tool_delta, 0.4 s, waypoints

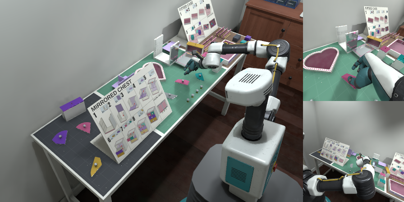R 227 905 1181, -54 84 4, 7 0 100, 13, tips 15 27 124, 15 67 125, 6 43 74, -10 40 66, -22 39 59. Base. Camera 997, 2 70 71, 100 -3 0

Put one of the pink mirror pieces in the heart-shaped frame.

R491500514500500500493t501507499i501493499m500500499r500500500l501500499
